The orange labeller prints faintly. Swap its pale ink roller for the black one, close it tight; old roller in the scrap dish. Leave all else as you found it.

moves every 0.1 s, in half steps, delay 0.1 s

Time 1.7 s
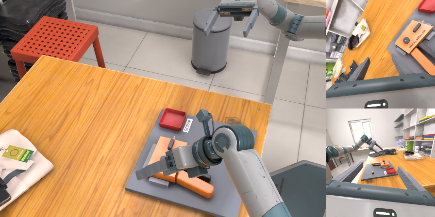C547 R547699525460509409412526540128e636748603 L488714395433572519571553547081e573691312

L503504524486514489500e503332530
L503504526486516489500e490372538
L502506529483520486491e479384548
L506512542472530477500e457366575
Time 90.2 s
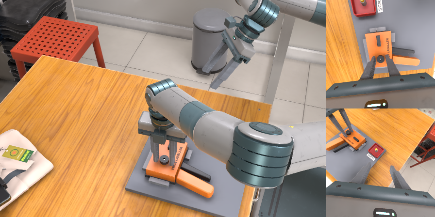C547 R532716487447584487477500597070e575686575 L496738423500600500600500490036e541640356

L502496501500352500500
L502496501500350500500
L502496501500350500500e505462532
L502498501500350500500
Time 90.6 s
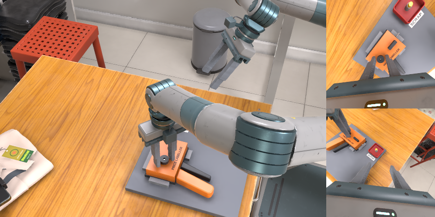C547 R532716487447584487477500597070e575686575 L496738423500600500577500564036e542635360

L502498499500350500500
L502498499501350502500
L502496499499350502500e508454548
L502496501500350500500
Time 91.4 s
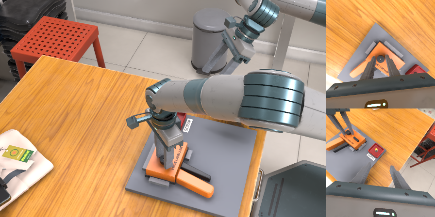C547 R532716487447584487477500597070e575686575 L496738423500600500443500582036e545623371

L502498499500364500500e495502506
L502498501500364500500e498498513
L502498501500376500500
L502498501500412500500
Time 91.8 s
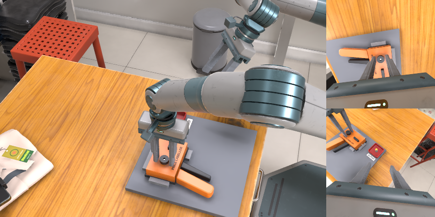C547 R532716486447584487477500597070e575686575 L496738423500600500401500515036e546621373

hold
L502496501
hold
hold
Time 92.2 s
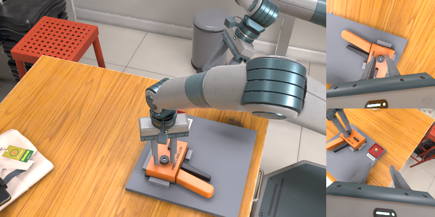C547 R532716487447584487477500597070e575686575 L496738423500600500401500486036e546620375

hold
L502498501500498500479
hold
hold
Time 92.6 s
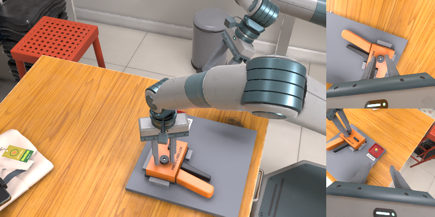C547 R532716487447584487477500597070e574686575 L496738423500600500401500486026e546620376

hold
L502498501498514501500e489518482
L504498501500552500500e477560436
L502498501500594500500e469596403
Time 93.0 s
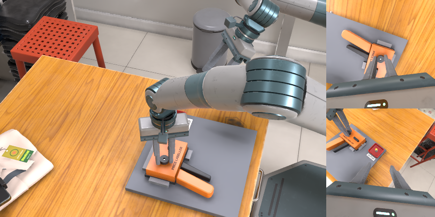C547 R532716487447584487477500597070e575686575 L496738423500600500401500488026e546620375

L502498499500624500500e471602406
L500498500500638500500
L500498500500644500500
L501498502500646500500e484554467
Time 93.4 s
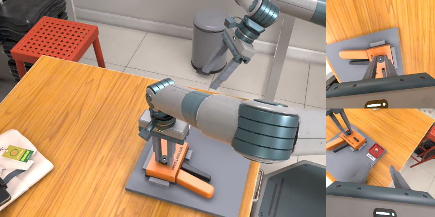C547 R532716486447584487477500597070e575686575 L496738423500600500412500548026e543632362

L502498501500646500500
L502498501500646500500
L502498501500644500500
L502498501500642500500
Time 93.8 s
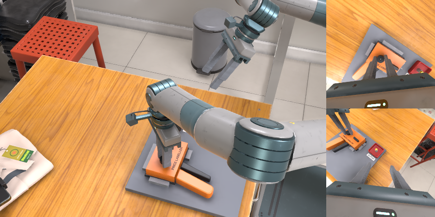C547 R532716487447584487477500597070e575686575 L496738423500600500480500598026e541641356

L502498501500644500500
L502498501500644500500
L502498501500646500500
L502498501500646500500
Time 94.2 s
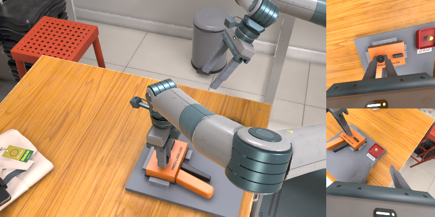C547 R532716487447584487477500597070e575686575 L496738423500600500545500589026e540644355

L502498501500646500500e490530493
L502498501500646500500
L502498501500646500500
L502498501498648501500e490530493
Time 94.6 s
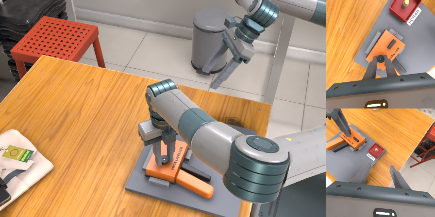C547 R532716487447584487477500597070e575686575 L496738423500600500597500523026e539648352

L502498501498648501500
L502498501500648500500e494512500
L502498501500646500500
L502498501500646500500
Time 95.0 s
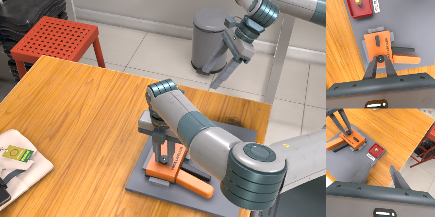C547 R532716487447584487477500597070e575686575 L496738423500600500585500447026e538651351

L502498501500646500500
L502498501500646500500e497500505
L502498501500648500500
L502498501500648500500
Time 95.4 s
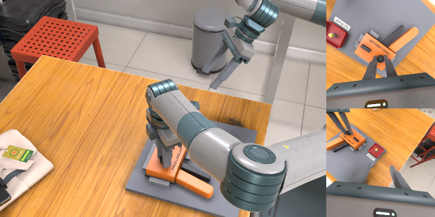C547 R532716487447584487477500597070e575686575 L496738423500600500524500403026e538651351

L502498501500648500500
L502498501500636500500
L502498499500598500500
L502498499500558500500
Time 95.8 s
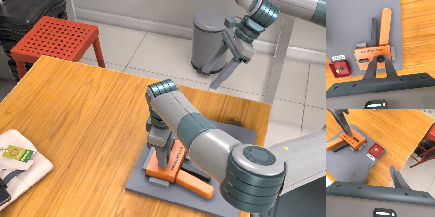C547 R532716487447584487477500597070e575686575 L496738423500600500460500409026e538652351

hold
hold
hold
hold
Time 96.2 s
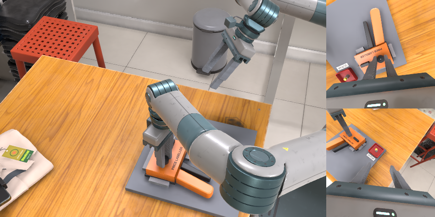C547 R532716487447584487477500597070e575686575 L496738423500600500444500417026e538653351

L502498501500500500510
hold
hold
hold
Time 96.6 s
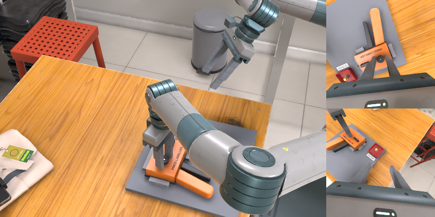C547 R532716486447584487477500597070e575686575 L496739423500600500444500417036e538653351

L502498501500490500500
L502498501500452500500
L502498501500410500500e500490506
L502496501500378500500
L504496499500362500500
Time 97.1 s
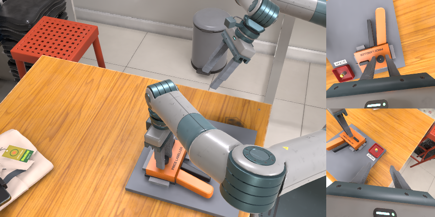C547 R532716487447584487477500597070e575686575 L496739423500600500469500405036e538652351

L502496499500356500500e501480512
L502496501500354500500
L502498501500354500500
L502498501500354500500e501476516
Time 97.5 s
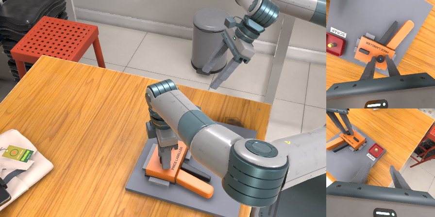C547 R532716487447584487477500597070e575686575 L496738423500600500542500409036e539648353

L502498501500352500500
L502498501500352500500
L502498499500352500500e503474518
L502498499500354500500
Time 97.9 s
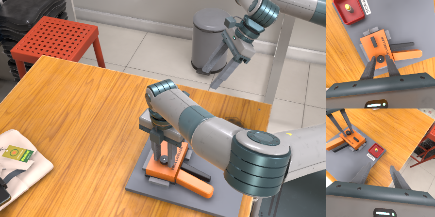C547 R532716487447584487477500597070e575686575 L496739423500600500594500465036e540643355

L502496501500354500500
L502496501500354500500e505468524
L502496501500352500500
L502496501500352500500
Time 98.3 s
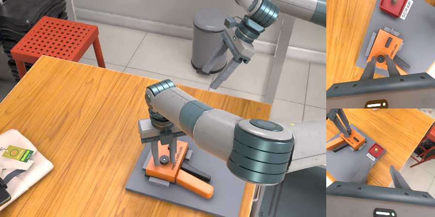C547 R532716487447584487477500597070e575686575 L496738423500600500591500541036e541638358

L502498499500352500500e505462532
L502496501498354501500
L502498499498354501500
L502496501498354501500e508458541
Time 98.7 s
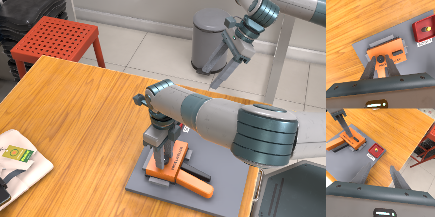C547 R532716487447584487477500597070e575686575 L496738423500600500536500593036e543632363

L502498501501354502500
L502496501501354502500
L502496499500356500500e506470534
L502496499500356500500e500486521
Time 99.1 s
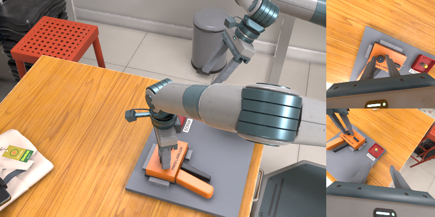C547 R532716487447584487477500597070e575686575 L496739423500600500469500595036e544626368

L502498499500358500500e496498509
L502498499500360500500e495502506
L502498501500358500500e497490520
L502498501500362500500
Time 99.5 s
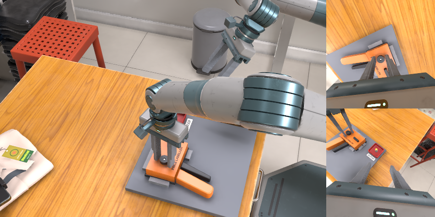C547 R532716486447584487477500597070e575686575 L496738423500600500408500539036e545624370

R502498501 L502498501500394500500
L502498501500436500500
L502496501500470500500
hold
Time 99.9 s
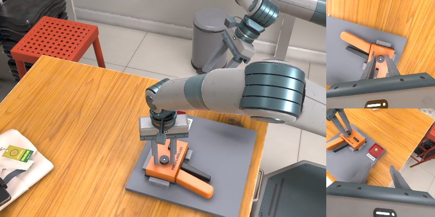C547 R532716487447584487477500597070e575686575 L496739423500600500401500489036e546621374

hold
hold
L502498499498500501480
hold
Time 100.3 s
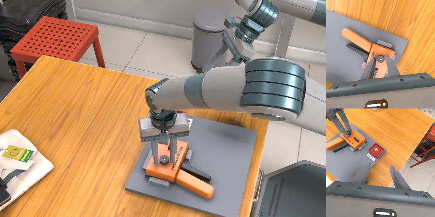C547 R532716486447584487477500597070e574686575 L496738423500600500401500484036e546620375

hold
hold
L502498501500506500500e493512492
L502498501500540500500e483548451
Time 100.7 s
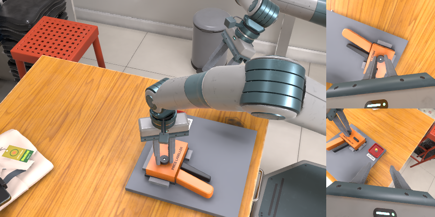C547 R532716487447584487477500597070e575686575 L496738423500600500401500484026e546620375

L502498501500582500500e473592408
L502498501500618500500e470604405
L502498499502636499500
L502498499502644499500
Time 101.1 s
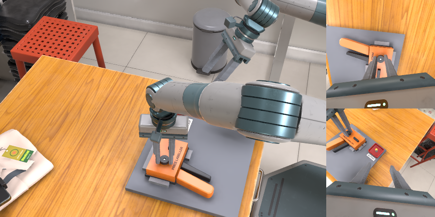C547 R532716486447584487477500597070e574686575 L496738423500600499403500525026e543632362

L502498501500646500500e485556463
L502498501500644500500
L502498501500644500500
L502498501500644500500
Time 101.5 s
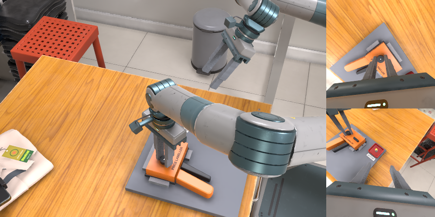C547 R532716487447584487477500597070e575686575 L496738423500600500447500585026e541640357

L502498501500644500500
L502498501500646500500
L502498501500646500500
L502498501500648500500
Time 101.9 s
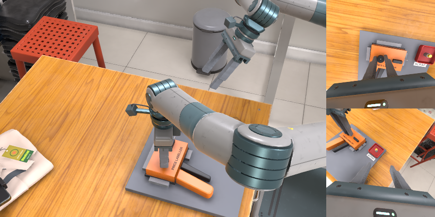C547 R532716486447584487477500597070e575686575 L496738423500600500512500599026e540643355

L502498501500648500500
L502498501500648500500e491530490
L502498501500648500500
L502498501500648500500
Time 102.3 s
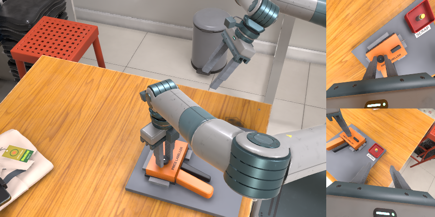C547 R532716486447584487477500597070e575686575 L496738423500600500578500562026e540646353

L502498501498648501500e490530493
L502498501498648501500
L502498501498646501500
L502498501500646500500e496508501
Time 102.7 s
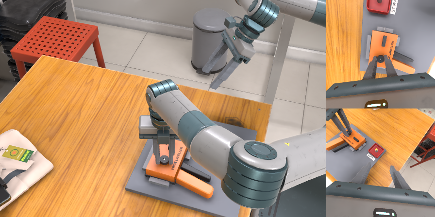C547 R532716486447584487477500597070e575686575 L496738423500600500599500489026e539651351

L502498501500648500500
L502498501500648500500
L502498501500648500500
L502498501500648500500e498496507
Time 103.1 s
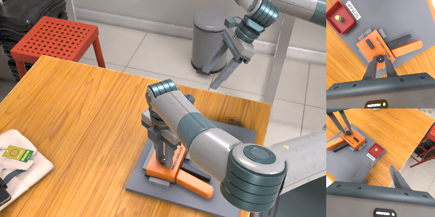C547 R532716487447584487477500597070e575686575 L496739423500600500555500416026e538652351

L502498501500648500500
L502498501500648500500
L502498501500644500500
L502498501500612500500
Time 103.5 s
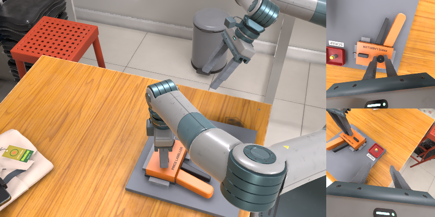C547 R532716487447584487477500597070e575686575 L496739423500600500489500401026e538652351

L502498501500570500500
hold
hold
hold
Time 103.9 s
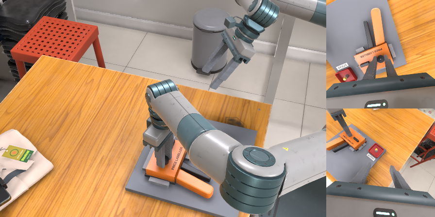C547 R532716486447584487477500597070e575686575 L496739423500600500444500417026e538653351

hold
L502498501500500500510
hold
hold
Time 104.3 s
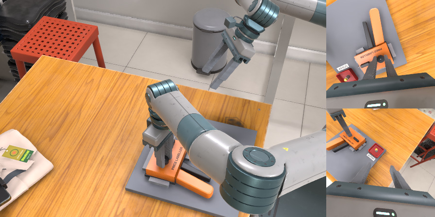C547 R532716487447584487477500597070e575686575 L496739423500600500443500418036e538653351

hold
L502498499500498500500
L502498499500464500500
L502498499500422500500e498492507
L502496501498384501500
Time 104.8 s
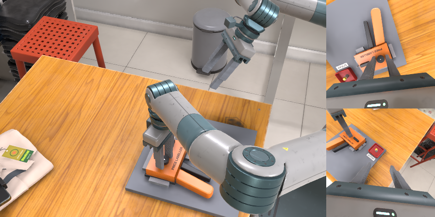C547 R532716487447584487477500597070e575686575 L496739423500600500450501413036e538653351

L502496501498362501500e499484511
L502498501500354500500
L502498501501352502500
L502498501501350502500
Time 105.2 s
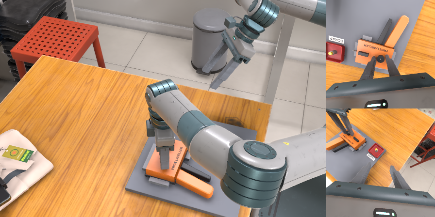C547 R532716487447584487477500597070e575686575 L496739423500600500528500404036e539650352

L504496501500350500500e502476514
L502496501500350500500
L502498499500350500500
L502498499500350500500
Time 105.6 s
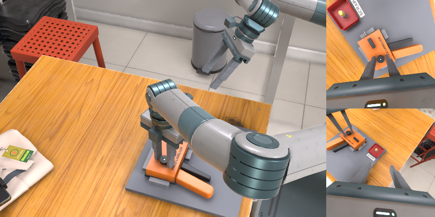C547 R532716487447584487477500597070e575686575 L496739423500600500583500444036e539646354

L502496501501350502500e504472520
L502496501501350502500
L502496501501350502500
L502498499500350500500
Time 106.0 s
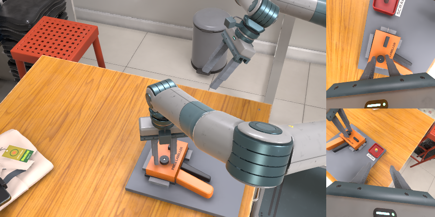C547 R532716487447584487477500597070e575686575 L496739423500600500596500530036e541640357

L502498501500350500500
L502498501500350500500e505464530
L502496501500350500500
L502496499500350500500
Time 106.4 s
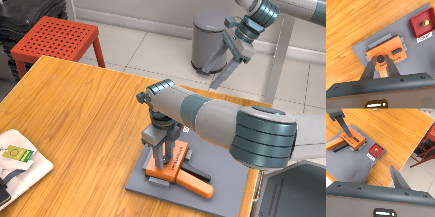C547 R532716487447584487477500597070e575686575 L496739423500600500554500584036e542635360

L502496499501350502500
L502498501501350502500
L502498501500352500500
L502496501500386500500e506466542
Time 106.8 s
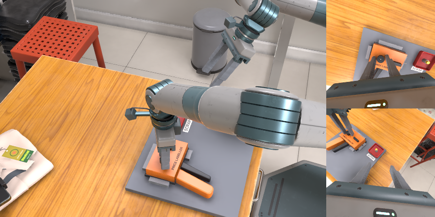C547 R532716487447584487477500597070e575686575 L496739423500600500468500595036e544626368

L502496499500430500500
hold
L502498499500488500500
hold
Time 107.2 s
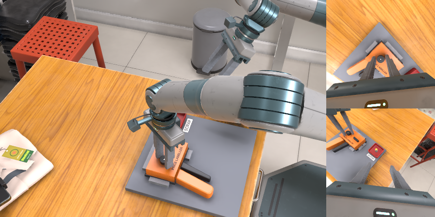C547 R532716486447584487477500597070e574686575 L496739423500600501442500581036e545624370

hold
L502498501498500501480
hold
hold
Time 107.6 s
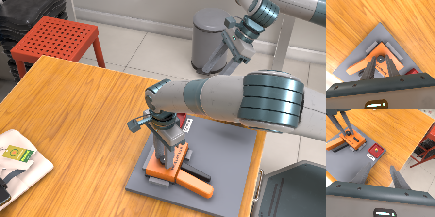C547 R532716486447584487477500597070e574686575 L496739423500600500441500581026e545623371

hold
L502498501500504500500
L505498503500538500500e484544461
L502498501500582500500e477576434
L502498501500620500500
